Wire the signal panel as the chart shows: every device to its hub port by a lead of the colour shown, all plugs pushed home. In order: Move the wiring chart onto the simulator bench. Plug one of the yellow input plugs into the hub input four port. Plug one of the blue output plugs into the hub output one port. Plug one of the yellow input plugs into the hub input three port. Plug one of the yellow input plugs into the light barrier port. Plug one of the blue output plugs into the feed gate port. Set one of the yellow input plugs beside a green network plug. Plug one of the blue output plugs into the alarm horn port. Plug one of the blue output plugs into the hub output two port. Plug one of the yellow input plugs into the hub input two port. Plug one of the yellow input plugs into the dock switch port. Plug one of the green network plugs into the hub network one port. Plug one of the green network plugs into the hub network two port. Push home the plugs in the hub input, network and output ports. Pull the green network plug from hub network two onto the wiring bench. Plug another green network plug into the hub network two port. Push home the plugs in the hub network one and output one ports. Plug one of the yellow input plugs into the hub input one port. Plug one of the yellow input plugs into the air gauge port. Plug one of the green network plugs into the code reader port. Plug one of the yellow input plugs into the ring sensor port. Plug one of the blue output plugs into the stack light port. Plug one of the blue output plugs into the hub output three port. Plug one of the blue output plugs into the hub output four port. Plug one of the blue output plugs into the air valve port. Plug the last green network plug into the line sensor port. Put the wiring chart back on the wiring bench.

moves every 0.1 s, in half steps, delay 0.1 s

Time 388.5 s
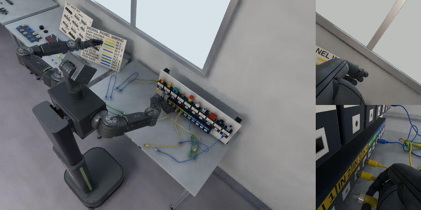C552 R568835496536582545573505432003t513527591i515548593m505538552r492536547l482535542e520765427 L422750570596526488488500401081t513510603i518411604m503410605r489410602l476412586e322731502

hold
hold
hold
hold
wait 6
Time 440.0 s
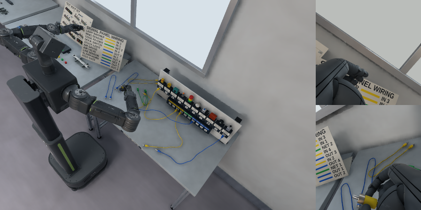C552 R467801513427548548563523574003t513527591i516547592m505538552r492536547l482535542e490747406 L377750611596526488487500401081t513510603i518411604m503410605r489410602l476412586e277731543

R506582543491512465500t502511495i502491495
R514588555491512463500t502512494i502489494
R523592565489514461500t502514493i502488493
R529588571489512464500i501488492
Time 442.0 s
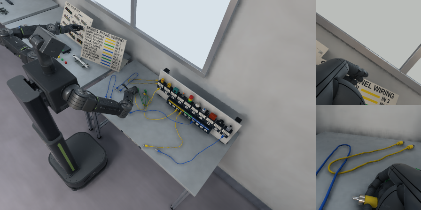C552 R483847550463581546578500563002t512527591i516548592m505538552r492536547l482535542e475779448 L377750611596526488487500401081t513510603i518411604m503410605r489410602l476412586e277731543

Rt503510496i502491495
Rt503511495i502489494
Rt503512494i502488493
Rt503511495i502489494r500500501l500500501
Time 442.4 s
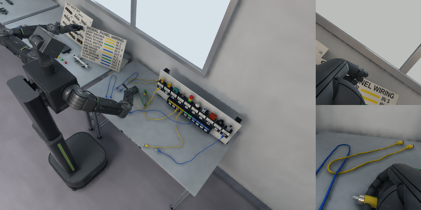C552 R483847550464581546578500562002t513528591i516548593m505538552r492536546l482535542e475779448 L377750611596526488487500401081t513510603i518411604m503410605r489410602l476412586e277731543

Rt502505497i500496496m500500503l500500502
Rt502497501i498505499m500498506r500498505l501498506
Rt501493501i498510499m500499506r500498507l500499504
Rt501492501i499510499m500500505r500498507l500499504
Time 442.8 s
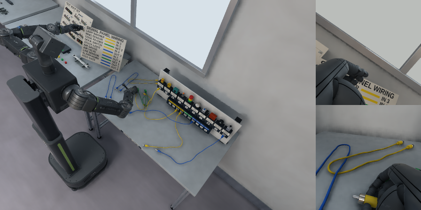C552 R483847551464581546578500562003t513527590i515550592m505537555r492535548l482534544e475779448 L377750611596526488487500401081t513510603i518411604m503410605r489410602l476412586e277731543

Rt500495500i499507500m500501505l500499503
Ri500502500m500500502r499500503l500499503
Rt500500499m500500503r499501503l500500504
Ri500499500l499500504
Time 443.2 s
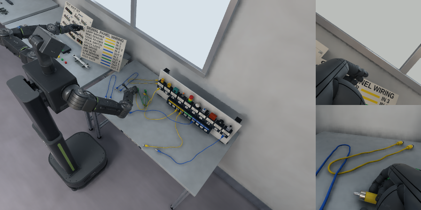C552 R483847551464581546578500562015t514520591i514559591m505537561r492533555l483532548e475779448 L377750610596526488487500401081t513510603i518411604m503410605r489410602l476412586e277731543

Rm500500503l499501504
hold
Rr500500501
R502498496
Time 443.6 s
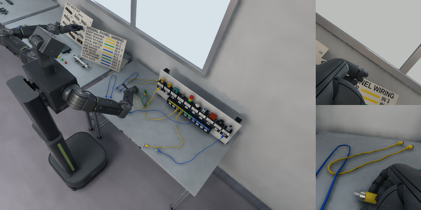C552 R483847551464581546578500562014t514520590i514558591m505536562r491534557l482533552e475779448 L377750610596526488487500401081t513510603i518411604m503410605r489410602l476412586e277731543

R505480493
R515466481m500500502r501500500l499500500
R535460455r501500499e541464456
R545464439m500500499l500500499
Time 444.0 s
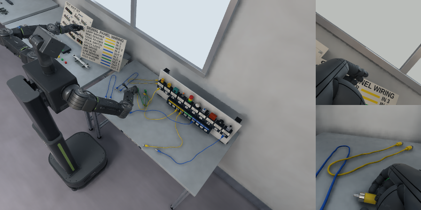C552 R483845550464581546578500562014t514520590i514558591m505536564r491534557l482533553e476778447 L377751611596526488487500401081t513510603i518411604m503410605r489410602l476412586e277731543

R538474447r500500499l501500498
hold
hold
hold
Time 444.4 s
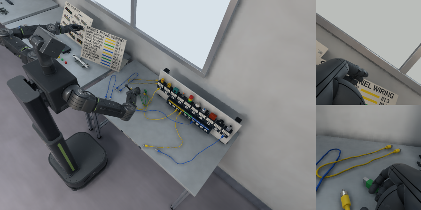C552 R489840543464581546578500562014t514520590i514558591m505536563r492534556l482533551e482774440 L377750610596526488487500401081t513510603i518411604m503410605r489410602l476412586e277731543

hold
hold
R507456483507504505500
R513414470512508508500
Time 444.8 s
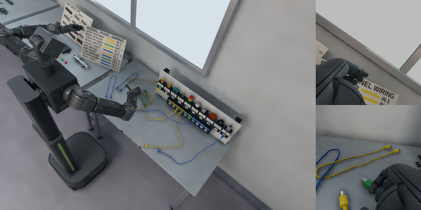C552 R489840542463581546578500562014t514520590i514558591m505536563r492534556l482533550e482773440 L377750611596526488487500401081t513510603i518411604m503410605r489410602l476412586e277731543

R521378457516514512500
R523362453519514512500
R524356452520516514500e527446417
R525356450522516515500
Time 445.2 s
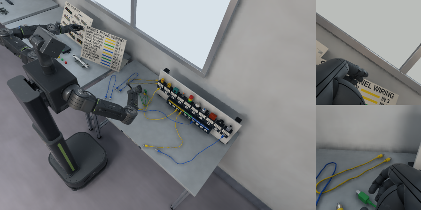C552 R492826538463576553582500558014t514520590i514558591m505536563r492534556l482533550e485769430 L377750611596526488487500401081t513510603i518411604m503410605r489410602l476412586e277731543

R527358446522516515500
R530362438522514515500
R537372424522514513500
R546386408522516513500
